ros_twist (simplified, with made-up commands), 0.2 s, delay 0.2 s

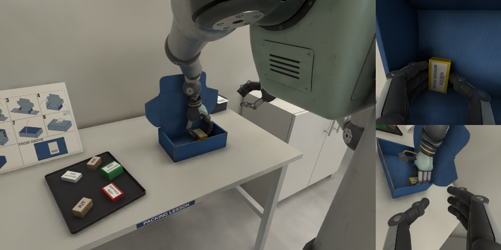R 504 -228 205, 73 51 -47, 67 -40 62, 37, tips 0 -28 145, 23 26 147, 0 26 147, -23 27 146. L 590 -67 31, 0 -21 -98, 1 98 -21, 42, tips 0 31 145, 23 -29 147, 0 -29 146, -23 -29 147. Base. Camera -190 439 577, 76 -43 -48, -48 -88 2

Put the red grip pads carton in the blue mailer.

right_twist: {linear: {x: 0.000, y: 0.000, z: 0.000}, angular: {x: 0.00, y: 0.00, z: 0.00}}
right_gripper: {position: 0.037}
right_thumb: {thumb_x: 0.000, thumb_y: 0.000, thumb_z: 0.000}
right_index: {index_x: 0.000, index_y: 0.000, index_z: 0.000}
right_middle: {middle_x: 0.000, middle_y: 0.000, middle_z: 0.000}
right_ring: {ring_x: 0.000, ring_y: 0.000, ring_z: 0.000}
left_twist: {linear: {x: -0.002, y: 0.019, z: 0.069}, angular: {x: 0.00, y: 0.00, z: 0.00}}
left_gripper: {position: 0.048}
left_thumb: {thumb_x: 0.000, thumb_y: 0.000, thumb_z: 0.000}
left_index: {index_x: 0.000, index_y: 0.000, index_z: 0.000}
left_middle: {middle_x: 0.000, middle_y: -0.005, middle_z: 0.000}
left_ring: {ring_x: 0.000, ring_y: 0.000, ring_z: 0.000}
cmd_vel: {linear: {x: 0.000, y: 0.000}, angular: {z: 0.00}}
